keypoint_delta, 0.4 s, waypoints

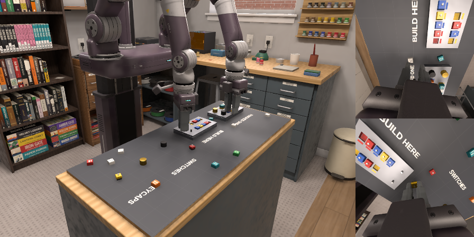R 22 368 790, 1 100 -2, 26 -2 -97, 14. L 211 356 921, 1 100 0, -62 1 78, 24. Base. Camera 1283, 0 40 92, 100 -1 0

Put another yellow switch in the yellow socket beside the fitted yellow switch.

R529502590494499484505500522 L501500500501499501500499501 B500500500
